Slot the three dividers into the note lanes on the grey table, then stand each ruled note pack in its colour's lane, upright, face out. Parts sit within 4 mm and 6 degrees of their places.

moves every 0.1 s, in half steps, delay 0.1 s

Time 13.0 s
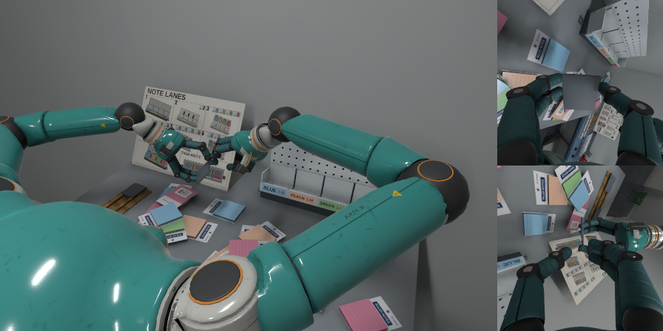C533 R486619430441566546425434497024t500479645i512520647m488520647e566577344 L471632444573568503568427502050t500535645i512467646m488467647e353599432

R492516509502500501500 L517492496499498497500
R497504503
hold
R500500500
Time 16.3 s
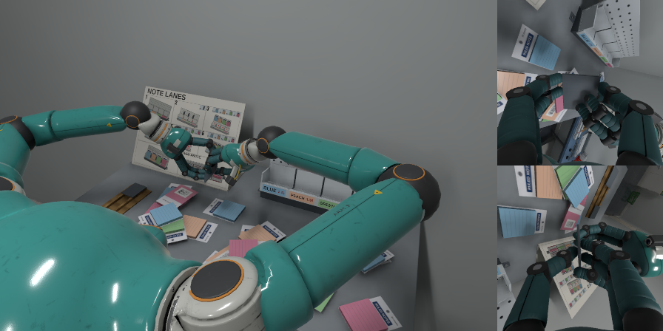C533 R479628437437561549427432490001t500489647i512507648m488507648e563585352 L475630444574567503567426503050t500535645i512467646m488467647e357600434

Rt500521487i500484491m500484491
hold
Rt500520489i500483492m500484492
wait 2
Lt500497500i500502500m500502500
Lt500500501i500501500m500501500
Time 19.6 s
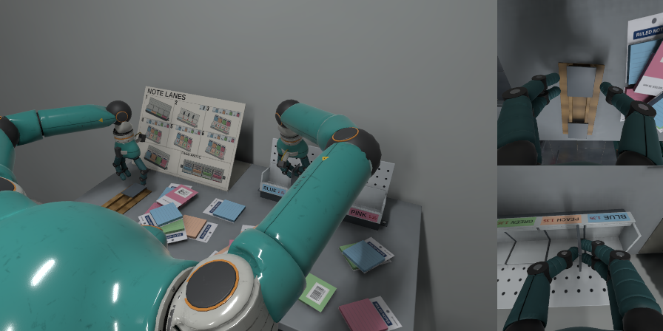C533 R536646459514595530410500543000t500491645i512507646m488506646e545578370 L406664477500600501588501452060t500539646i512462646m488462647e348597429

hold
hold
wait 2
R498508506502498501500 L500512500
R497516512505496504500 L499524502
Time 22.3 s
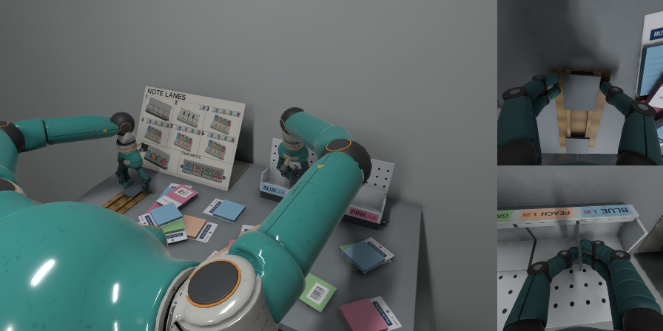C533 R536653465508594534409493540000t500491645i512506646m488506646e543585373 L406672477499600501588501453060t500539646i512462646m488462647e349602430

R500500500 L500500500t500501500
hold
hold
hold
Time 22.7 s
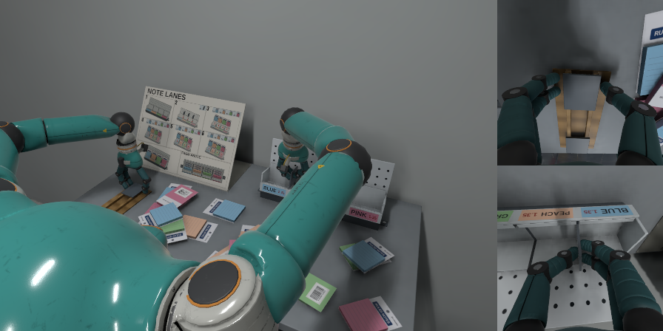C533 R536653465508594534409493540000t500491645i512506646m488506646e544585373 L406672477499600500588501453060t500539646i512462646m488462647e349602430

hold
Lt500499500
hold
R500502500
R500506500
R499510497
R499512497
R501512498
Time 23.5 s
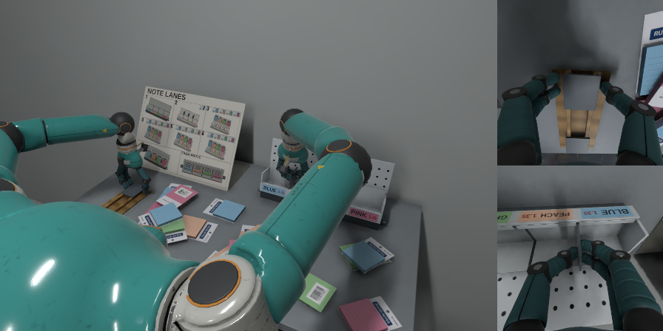C533 R536654465508594534409493540000t500491645i512506646m488506646e544586373 L406672477499600500588501453060t500539646i512462646m488462647e349602430

R499512497
R499512497
R501512498
R500512500
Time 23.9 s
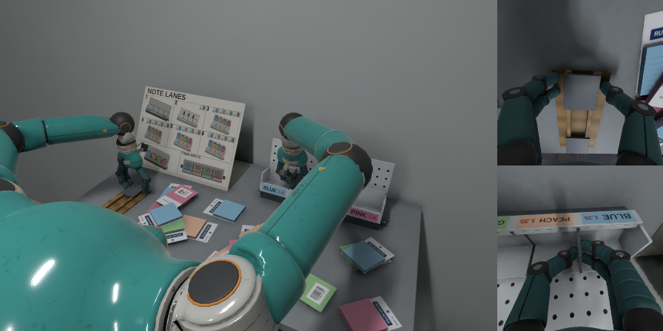C533 R536656464508594534409493540000t500491645i512506646m488506646e545587373 L406672477499600500588501453060t500539646i512462646m488462647e349602430

R499512497
R499512497
R501510498
R500500500
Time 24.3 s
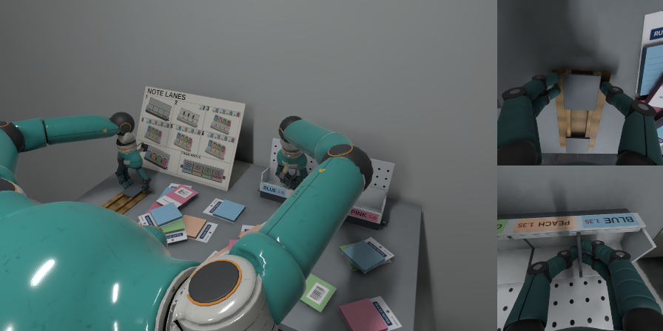C533 R536658464508594534409493540000t500491645i512506646m488506646e545587373 L406672477500600501588501453060t500539646i512462646m488462647e349601430

hold
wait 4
Rt500515493i500486494m500487494 Lt500497500i500503500m500503500
Rt500506498i500495498m500495498 Lt500495500i500505500m500505500
Rt500499500i500501500m500501500 Lt500495500
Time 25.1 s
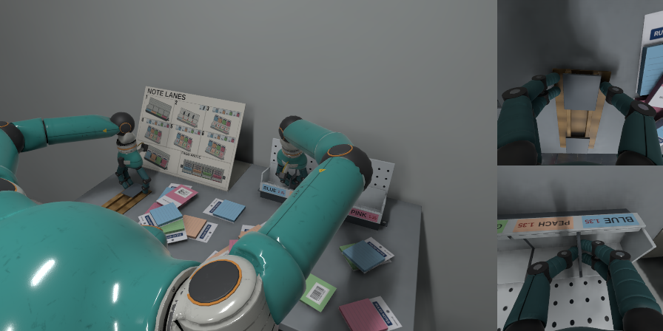C533 R536658464508594534409493540000t500491645i512506646m488506646e545587373 L406672477499600500588501453059t500538646i512462646m488462647e349602430

Rt500498500i500502500m500502500 Lt500495500i500505500m500505500
Rt500497500i500503500m500503500 Lt500499500i500501500m500505500
Rt500496500i500504500m500504500 Lt500498500i500501500m500501500
Rt500490500i500511500m500511500 Lt500494499i500504500m500503499
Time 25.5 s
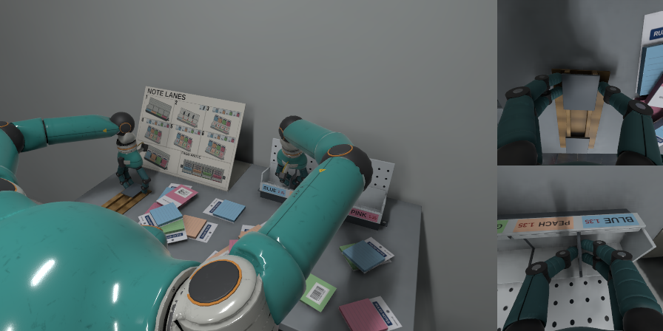C533 R536658464508594534409493540003t500488646i512509647m488509647e545587373 L406672477500600500588501453051t500535646i512466647m488467647e349602430

Rt500492500
Lm500504499
L500500500i500504499
Rt500499500
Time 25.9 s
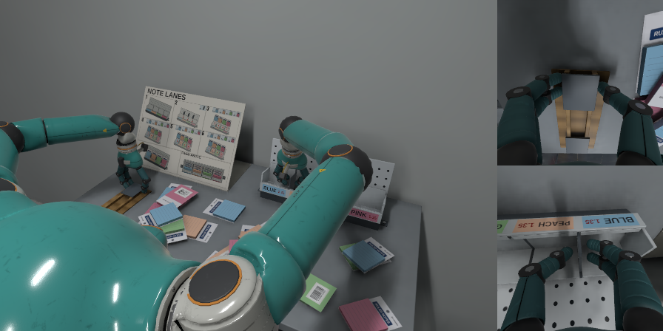C533 R536658464508594534409493540022t500480646i512519647m488519647e545587373 L406672477499600500588501453051t500534646i512466647m488467646e349602430

Rm500501500
hold
hold
R501494498 L500494500
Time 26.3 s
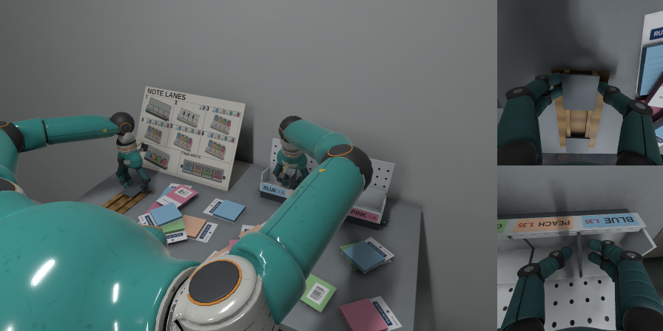C533 R536658464508594534409493540024t500479646i512520647m488520647e545587373 L406672477499600500588501453050t500534646i512467646m488467646e349602430

R499484493499498502500 L500482500
R491460476501492507500 L505456498500498496500
R480440456503486514500 L517434496502494490500
R451432442507474529500 L550428489503484477500
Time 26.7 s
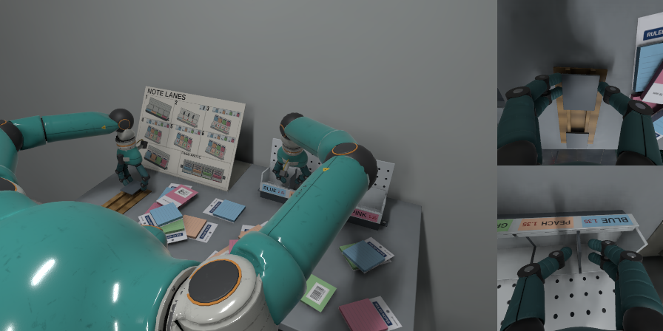C533 R535654462505594534408491537024t500479646i512520647m488520647e547585370 L407668477501600500588499453050t500534646i512467646m488467646e349600430

R420438437510462542500e559492434 L584436482502476466500
R399444447514460548500e548508445 L605450478500474461500
R387448464519466547500e535524460 L614462479499474458500
R382454481524474545500e520534478 L616470478498472455500
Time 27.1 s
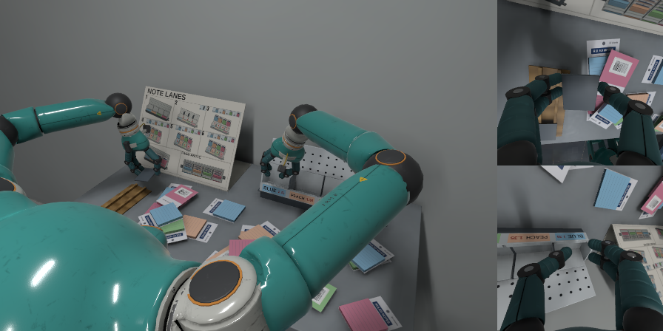C533 R518639450471588539408464513024t500479646i512520647m488520647e559582357 L424654474523597504592480467050t500534646i512467646m488467646e348597429

R387462499526480542500e509540495 L617472477496472455500
R406478516521486533500e494538515 L617474477492474453500
R432498525513494521500 L617478477490476452500
R462502523507498509500 L614470479491478455500
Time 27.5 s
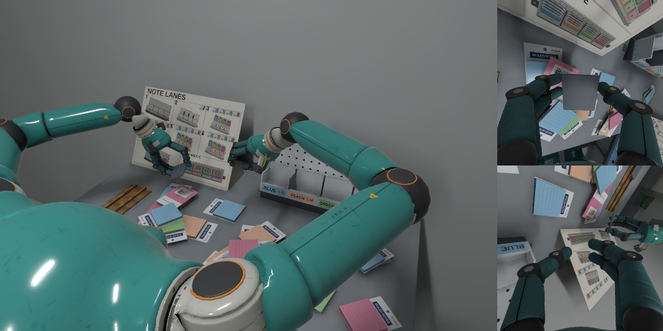C533 R494631449442568545422438491024t500479646i512520647m488520647e561590356 L450647468553585508585449487050t500534646i512467646m488467646e352602431

R484508513503498503500 L605472480491480461500
R496504505 L586474483492488473500
L564478488496494485500
L537486494499496493500
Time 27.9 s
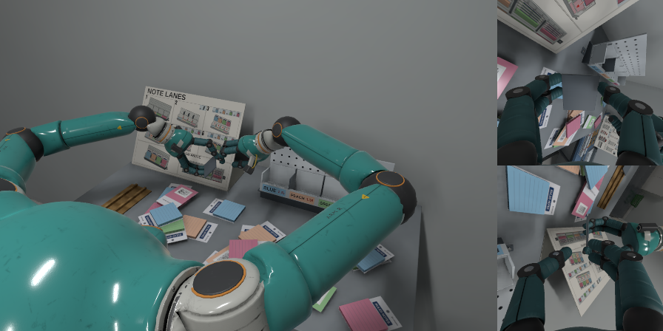C533 R489632452438563547425435488024t500479646i512520647m488520647e559592359 L475640464574567512567426503050t500534646i512467646m488467646e362608435

L517494496
L505498498501500498500
hold
hold
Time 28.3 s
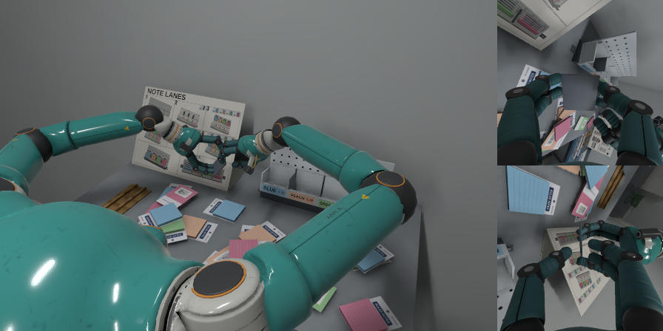C533 R489632452438563547425435488024t500479646i512520647m488520647e559592359 L479638463575565512565424504050t500534646i512467646m488467646e363609435

hold
hold
R491506507
R481514514497500501500
R478518516
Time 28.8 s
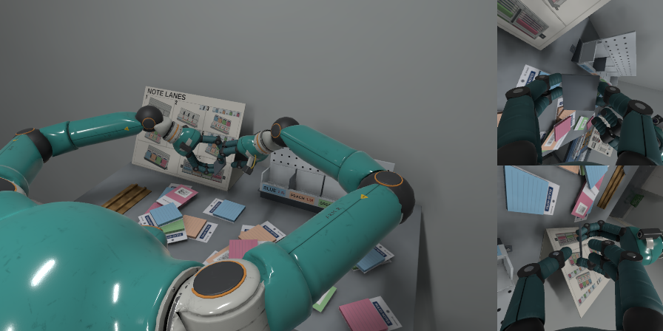C533 R487633453438563546425435489024t500479646i512520647m488520647e558593361 L479638463575565512565424503050t500534646i512467646m488467646e363609435

R480518515
R486514512500498500500
R491508507
R497504503
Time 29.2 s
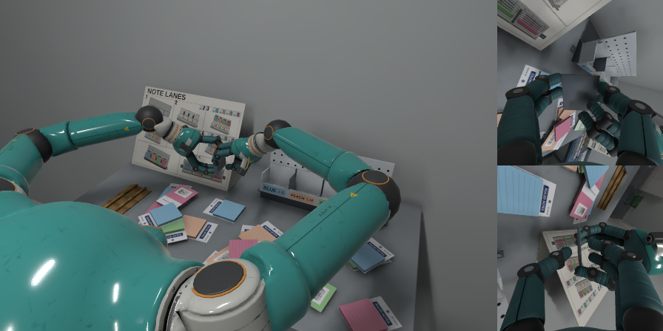C533 R484636456438564545425435488024t500479646i512520647m488520647e555595364 L479638463575565512565424503050t500534646i512467646m488467646e363609435

R497502501
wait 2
R500500500
hold
Rt500505500i500496500m500496500
Ri500495500m500495500
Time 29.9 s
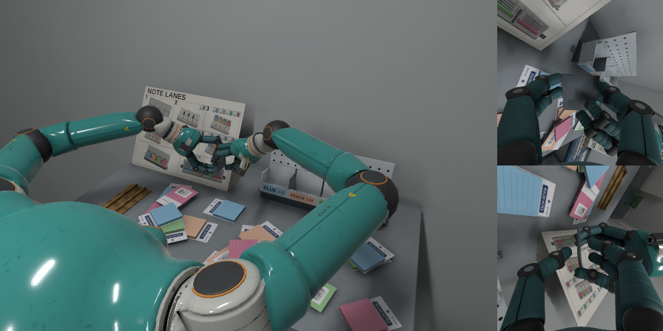C533 R483636456438564545425435488024t500479646i512520647m488520647e555596364 L479638463575565512565424503050t500534646i512467646m488467646e363609435

Rt500505500i500495500m500495500
Rt500505500i500495500m500495500
Rt500505500i500495500m500495500
Rt500505500i500495500m500495500
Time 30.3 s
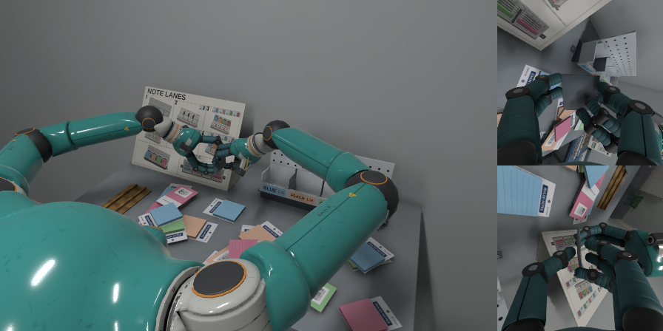C533 R483636456438564545425435488011t500486646i512514647m488514647e555596364 L479638463575565512565424503050t500534646i512467646m488467646e363609435

Rt500505500i500495500m500495500
Rt500505500i500495500m500495500
Rt500505500i500495500m500494500
Rt500502499i500499499m500499499
Rt500509496i500493497m500494497
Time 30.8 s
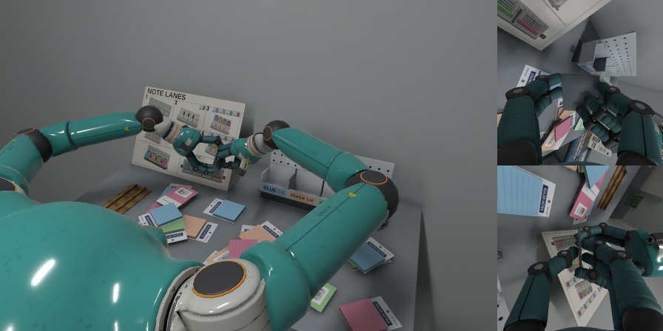C533 R483637456438564545425435488001t500490646i512509647m488509647e555596364 L479638463575565512565424503050t500534646i512467646m488467646e363609435

Rt500516491i500488494m500488494
Rt500521488i500483492m500484492
hold
hold
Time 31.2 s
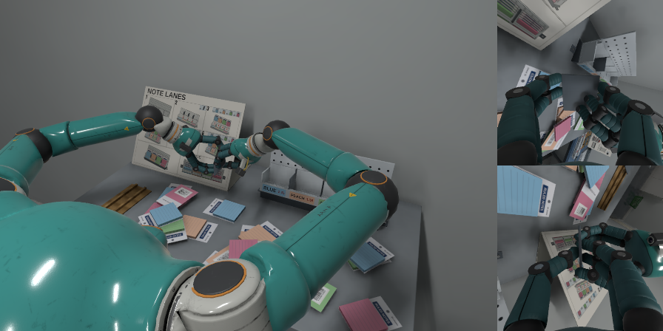C533 R483637456438564545425435488000t500492645i512508646m488508646e555596364 L479638463575565512565424503050t500534646i512467646m488467646e363609435

Lt500497500i500502500m500502500
Lt500501500i500501500m500501500
Lt500502500i500498500m500498500
Lt500503500i500497500m500497500
Lt500503500i500496500m500496500
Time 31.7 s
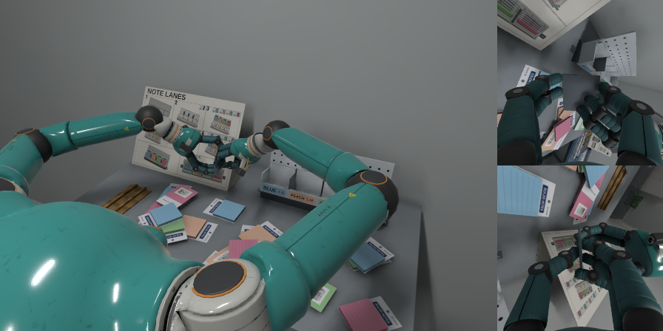C533 R483637456438564545425435488000t500492645i512508646m488508646e555596364 L479638463575565512565424503053t500536646i512466647m488466646e363609435

hold
Lt500502500
hold
R504502502 L498498499m500499500
R508506501 L492492499
R521500496499502497500 L474482495499502502500
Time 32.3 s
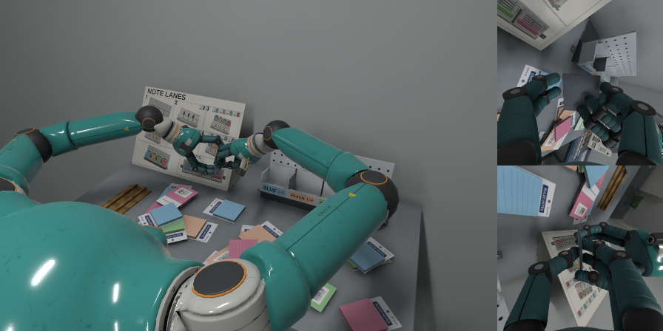C533 R483637456438564545425435488000t500492645i512508646m488508646e555596364 L478638463575565512565424503059t500539646i512463647m488463646e363609435

R545482487499502493500 L449472491502502505500
R568458475497504488500e526452465 L422472484505506513500
R583442464492510479500 L397484477507512525500
R594436460488516468500 L383500473507516534500
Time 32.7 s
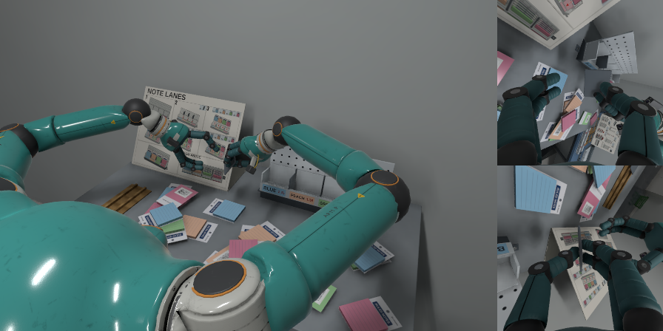C533 R493633453442567546422439491000t500492645i512508646m488508646e559591360 L468633461572568512569427501060t500539646i512463647m488462646e354603432

R603446458483522464500 L377516471507518538500
R610456463481530459500 L379524472507520540500
R616470468477538453500e492426479 L379528472507522540500
R618486475475540452500e483438495 L379532472506524542500e455456459
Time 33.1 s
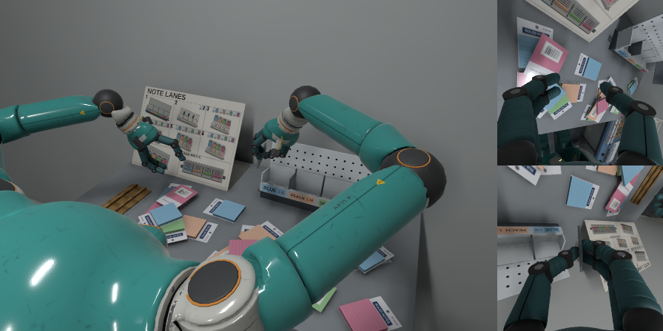C533 R516621445469584544409461511000t500492645i512508646m488508646e562575350 L441636455553584509585448487060t500539646i512462646m488462646e340593424

R619508482474540454500e478462510 L379536472504524541500
R614534493479532463500e484490517 L385538474500524539500
R606562507487518479500e498518514 L387548475499524539500
R587586520495506491500 L393554475499524539500
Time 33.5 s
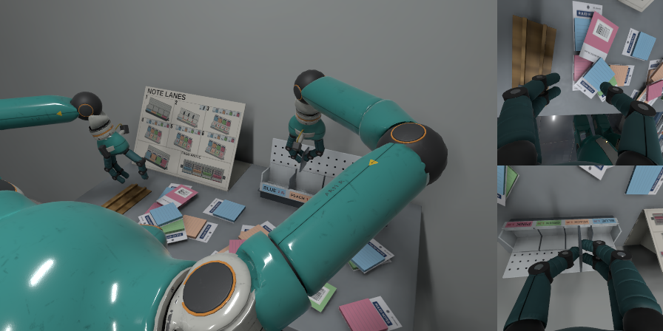C533 R542623440509594532409495540000t500492645i512508646m488508646e559566351 L414644449527596505592476469060t500539646i512462647m488462646e331584414

R563596531 L401558477498522536500
R539590536 L422560484497516527500
R520574535 L450562489497510516500
R509550526 L476550496
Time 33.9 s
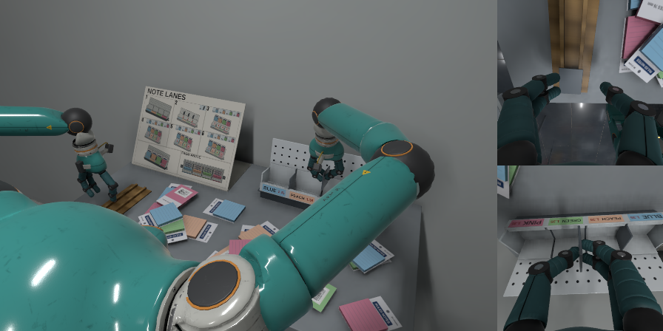C533 R557642446513595529410500543000t500493645i512508646m488508646e559577356 L392656444503600501589498455060t500539646i512462647m488462646e326582409

R503526514 L492528499501502503500
R501510507 L498512499
R501502503500502500500i500483492
hold
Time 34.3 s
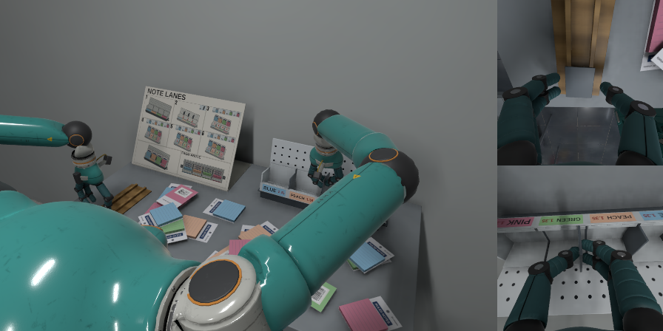C533 R558649450514595529410500543000t500493645i512508646m488508646e557582360 L389664443499600501588501453060t500539646i512462647m488462646e326584409

R500500500500500500500
hold
hold
R497504503501498503500 L499512502
R493506506 L498524504
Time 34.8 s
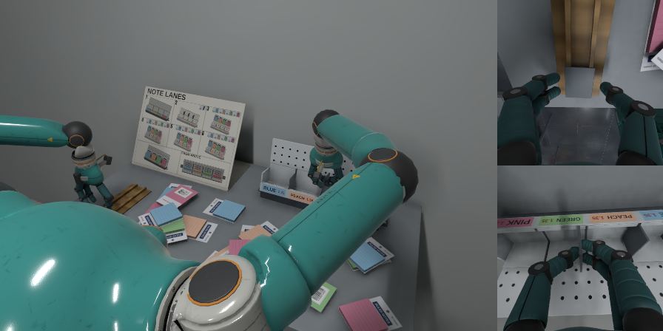C533 R558649450514595529410500543000t500492645i512508646m488508646e557582360 L389664443499600501588501453060t500539646i512462647m488462646e326584409

R490508509500498504500 L497530503498500499500
R489506510502496505500 L497528503
R492506508 L497524501
R497504503501498503500 L500516500
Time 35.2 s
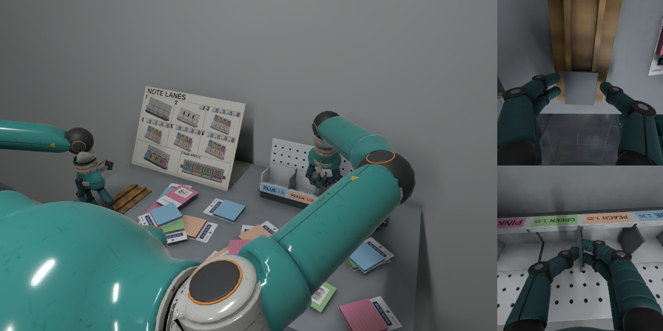C533 R556651452510595530409496541000t500492645i512508646m488508646e557584361 L388670444500600500588500453060t500539646i512462647m488462646e326587410

R497502501 L500510500
L500506500
L500504500
hold
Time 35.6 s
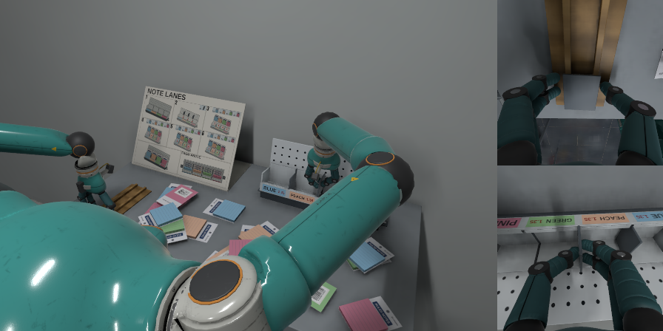C533 R556652452509595531409495540000t500492645i512508646m488508646e557584361 L388672444500600500588500453060t500539646i512462647m488462646e326588411

hold
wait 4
R501500503
R504502506
R505502509
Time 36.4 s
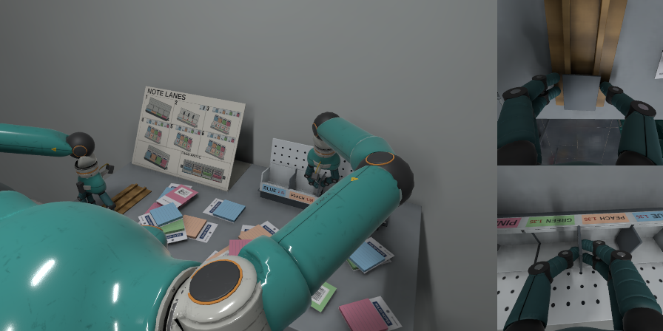C533 R556652452509595531409495540000t500492645i512508646m488508646e557584361 L388672444500600500588500453060t500539646i512462647m488462646e326588411

R504502511
R504502511 Lt500500499
R505502509
R503502508
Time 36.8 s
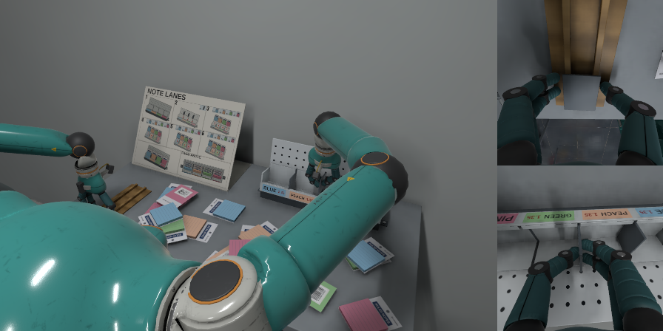C533 R557652454509595531409495540000t500492645i512508646m488508646e555586363 L388672444500600500588500453060t500539646i512462647m488462646e326588411

R500500500 L500500500
Lt500500501
hold
Li500499500
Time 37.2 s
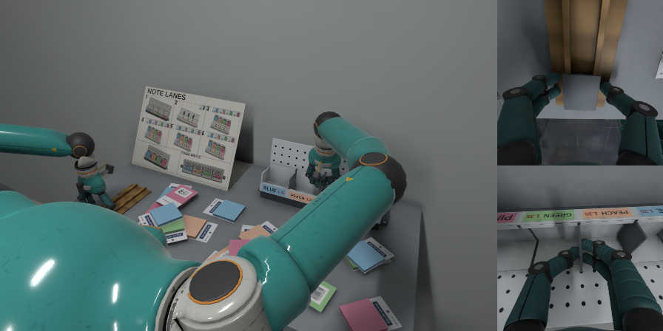C533 R557652454509595531409495540000t500493645i512508646m488508646e555586363 L388672444500600500588500453060t500539645i512463646m488462646e326588411

hold
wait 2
R500502500
R500504500
R498508499
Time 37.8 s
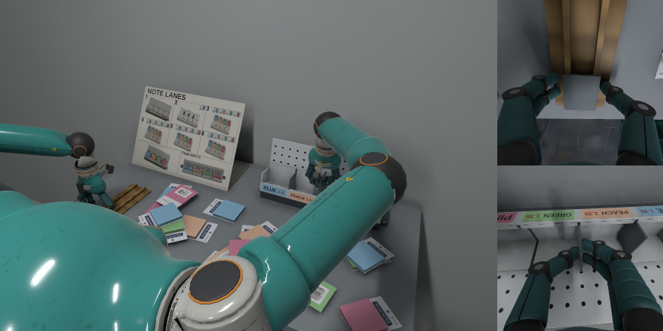C533 R557652454509595531409495540000t500493645i512508646m488508646e555586363 L388672444500600500588500453060t500539646i512462646m488462646e326588411

R498510499
R501512498
R501512498t500519490i500482491 Lt500500499
R499510497
